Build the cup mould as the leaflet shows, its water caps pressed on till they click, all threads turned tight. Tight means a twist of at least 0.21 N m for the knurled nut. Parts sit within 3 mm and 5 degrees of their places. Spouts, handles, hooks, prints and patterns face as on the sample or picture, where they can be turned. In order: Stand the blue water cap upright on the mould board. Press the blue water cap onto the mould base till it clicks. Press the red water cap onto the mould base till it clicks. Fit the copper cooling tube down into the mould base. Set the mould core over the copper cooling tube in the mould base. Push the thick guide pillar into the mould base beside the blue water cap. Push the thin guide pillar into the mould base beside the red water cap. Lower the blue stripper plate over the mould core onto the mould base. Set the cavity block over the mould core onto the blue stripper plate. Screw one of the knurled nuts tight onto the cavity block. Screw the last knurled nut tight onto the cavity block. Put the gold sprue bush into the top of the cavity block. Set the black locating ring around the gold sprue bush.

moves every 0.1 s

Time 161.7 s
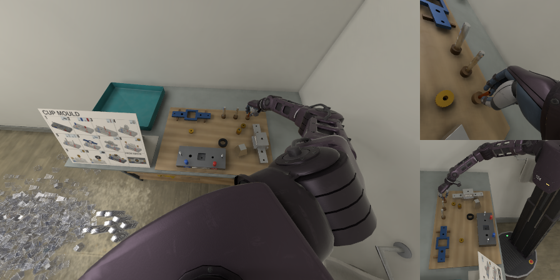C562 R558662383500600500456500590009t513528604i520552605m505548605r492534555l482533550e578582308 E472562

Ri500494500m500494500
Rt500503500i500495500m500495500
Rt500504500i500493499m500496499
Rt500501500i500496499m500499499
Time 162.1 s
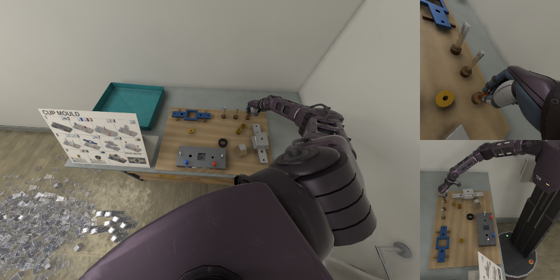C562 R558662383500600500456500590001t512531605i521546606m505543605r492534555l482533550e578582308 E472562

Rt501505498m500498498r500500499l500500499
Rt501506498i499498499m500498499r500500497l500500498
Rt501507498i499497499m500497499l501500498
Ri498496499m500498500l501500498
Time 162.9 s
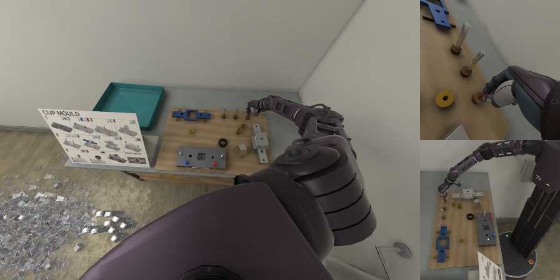C562 R558662383500600500456500590000t512533604i520546606m505540604r492534551l482533546e578582308 E472562

R499493499
R499487499r500501499l500501499
R497482497e511483500
R493480494e513480500
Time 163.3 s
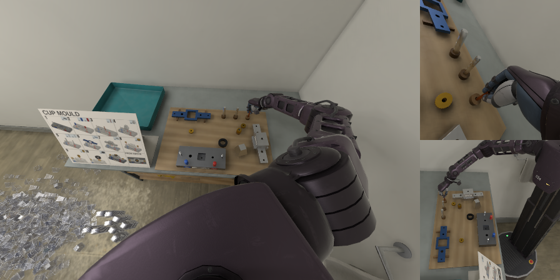C562 R558658383500600500456500590000t512533604i520546606m505540604r492534550l482534545e581579308 E472562

R485481486500498500500
R476482476500497500500
R467484467500496500500m500501501
R461485462500496501500
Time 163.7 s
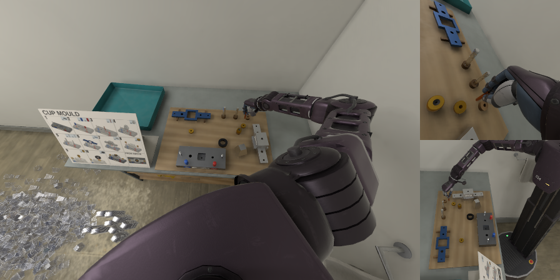C562 R548651373501600500452500588000t512533604i520546606m505541605r492534550l482534545e587571306 E472562

R458488460499495501500
R457490459499494501500
R456492459500493500500
R456493459500493500500
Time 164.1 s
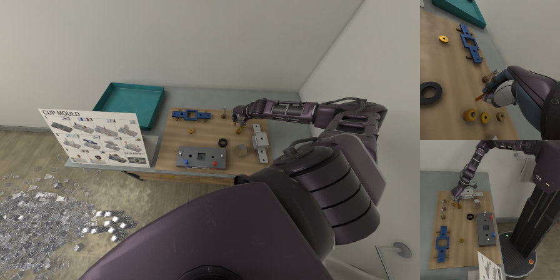C562 R532647358501600500445500584000t512533604i520546606m505541605r492534550l482534545e590570303 E472562

R457495459500493500500
R457496459499493500500
R457498459499493500500
R457499460500494500500
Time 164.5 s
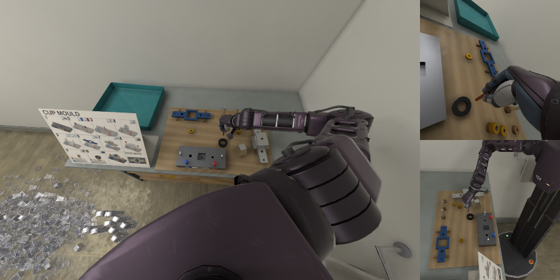C562 R517646344501600500439501579000t512533604i520546606m505541605r492534550l482534545e588576302 E472562

R457501459500494501500
R458503459500494501500
R458507459499494500500e477531497
R459511461499494500500e474532496
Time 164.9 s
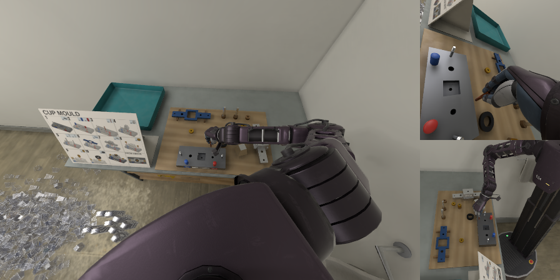C562 R499648326500600500432500573000t512533604i520546606m505541605r492534550l482534545e581588300 E472562

R465516468500495500500
R473520475500496500500
R483520484
R492516491500499500500
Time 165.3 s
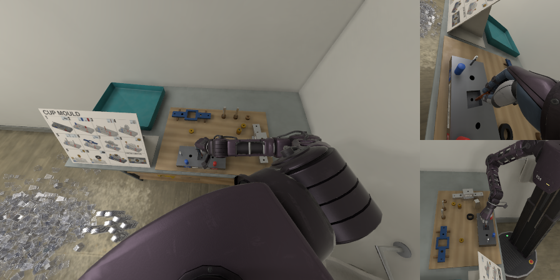C562 R490654318500600500429500570000t512533604i520546606m505541605r492534550l482534545e573599297 E472562

R497510497
Rt503505498
hold
hold
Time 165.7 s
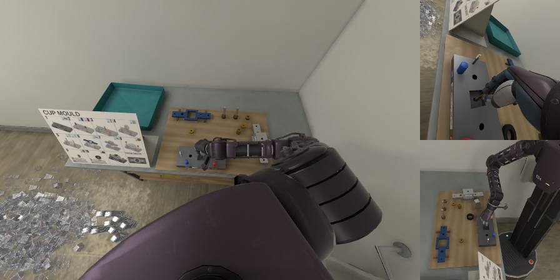C562 R489657317500600500428500570000t513533604i520546606m505541605r492534550l482534545e572600296 E472562

hold
hold
Rt501504499i499495498
R500500500
Rl500500501
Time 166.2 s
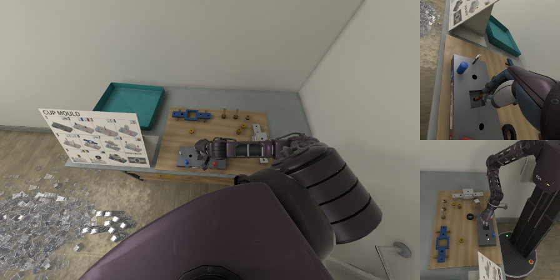C562 R489657317500600500428500570000t513533604i520546606m505541605r492534550l482534545e572600296 E472562

R499500500r500500501
R499500500
hold
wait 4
R499500500500500501500
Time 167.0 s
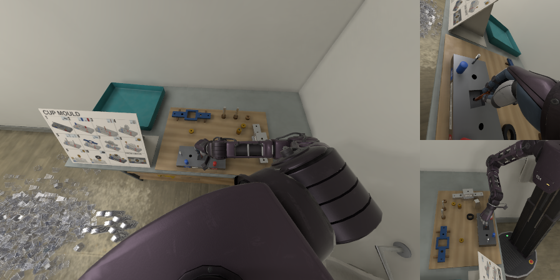C562 R489657317500600500428500570000t513533604i520546606m505541605r492534551l482534546e572600296 E472562

R499500500499500502500
R499501500499500502500
R499501500499500502500
R499502500
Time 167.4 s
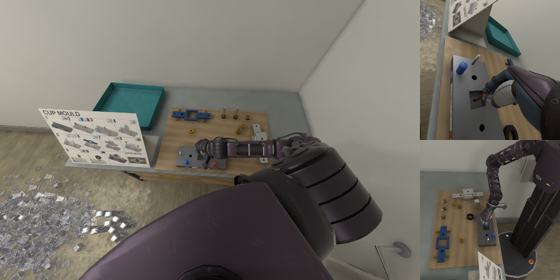C562 R489657317497600498428499570000t513533604i520546606m505541605r492534551l482534546e573599296 E472562

R499504499
R499505499
R499504499
R500504500
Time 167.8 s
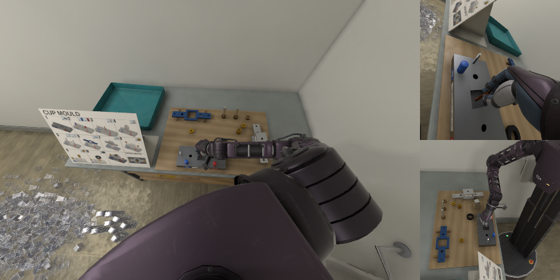C562 R489659317497600498428499570000t513533604i520546606m505541605r492534551l482534546e573600295 E472562

R500504500
R499504499
R499504499
hold
